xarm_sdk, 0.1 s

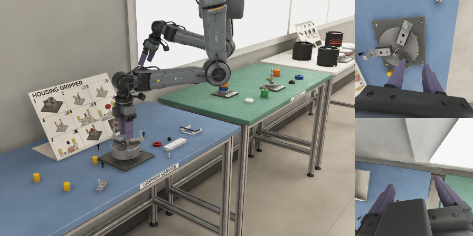R 427 -332 263, 43 -10 -90, -21 -98 0, 94. L 342 360 133, 0 0 -100, -69 72 0, 40. Base. Camera -79 1684 727, 15 -92 -36, -99 -16 -1
right.set_servo_cartesian([426.9, -332.0, 262.9, 179.9, -25.9, -12.4])
right.set_gripper_position(850)
left.set_servo_cartesian([342.2, 359.6, 133.3, -179.8, 0.0, -136.0])
left.set_gripper_position(365)
base.move(0.0, 0.0, 0.0)

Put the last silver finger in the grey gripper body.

right.set_servo_cartesian([427.3, -331.8, 263.0, 179.9, -25.9, -12.4])
left.set_servo_cartesian([351.7, 400.8, 121.2, -179.8, 0.0, -126.6])
base.move(0.0, 0.1, 0.0)
